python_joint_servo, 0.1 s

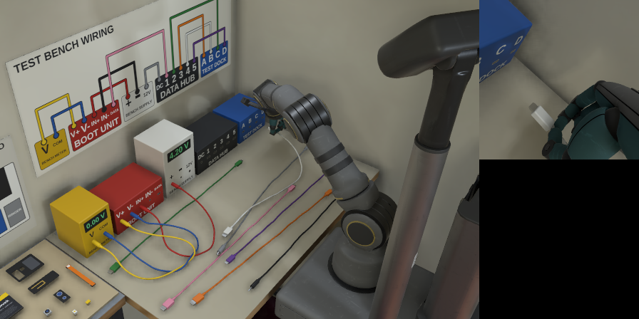R joints -4 40 -40 86 -7 44 72, 499 -290 56, 7 6 -100, -4 -100 -6, 0, tips 16 34 90, 16 45 91, 5 37 53. Torso joints 502. Base. Camera -228 869 995, 48 -64 -61, -79 -61 2
arm.servo_j([-0.064, 0.697, -0.702, 1.501, -0.117, 0.766, 1.260])
arm.gripper.move(0.000)
arm.move_thumb(0.016, 0.034, 0.090)
arm.move_index(0.016, 0.045, 0.091)
arm.move_middle(0.005, 0.037, 0.053)
torso.move(0.502)
base.move(0.000, 0.000, 0.000)

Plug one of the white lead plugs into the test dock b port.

arm.servo_j([-0.061, 0.730, -0.695, 1.468, -0.122, 0.760, 1.255])
arm.move_thumb(0.019, 0.055, 0.073)
arm.move_index(0.021, 0.025, 0.075)
